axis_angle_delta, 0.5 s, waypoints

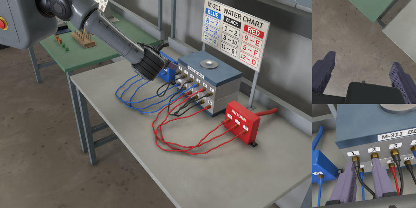R 514 -432 988, 70 -41 -58, -51 -86 -1, 29. L 535 396 1439, 0 0 -100, 0 -100 0, 94. Base. Camera -764 -975 1771, 72 36 -59, 44 -90 -1

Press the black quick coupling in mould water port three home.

right position: -4.6 -2.8 4.6; rotation: 0.50 0.86 0.03 9.4
left position: 0.0 0.0 0.0
base: 0.0 0.0 0.0
